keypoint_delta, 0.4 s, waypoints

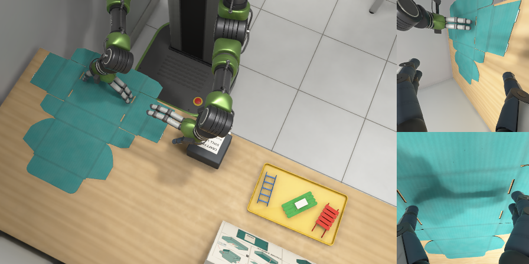R -296 1463 657, -4 99 -14, 90 -2 -43, 126, tips 0 -90 136, 12 89 137, -12 89 137. L -82 1316 468, -81 50 31, 40 86 -32, 126, tips 0 84 140, 12 -83 141, -12 -83 141. Base. Camera 1489, 2 95 32, 100 -2 0

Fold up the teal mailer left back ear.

R375498535502500499500499497t500500500i500500500m500500500 L500500500t500500500i500500500m500500500 B500500500
